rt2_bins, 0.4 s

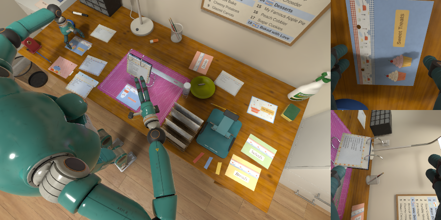R 400 -129 302, 45 88 -15, 17 8 98, 119, tips 0 -69 146, 12 68 147, -12 68 147. L 419 622 42, 0 0 -100, -97 -22 0, 109, tips 0 64 146, 12 -62 147, -12 -63 147. Base. Camera 241 -445 948, 24 25 -94, 69 -73 -1

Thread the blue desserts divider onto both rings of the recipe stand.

0 128 128 128 128 128 128 13 128 128 128 128 128 128 128 128 128 126 129 114 128 128 130 35 128 128 128 128 128 128 128 128 128 128 128 128
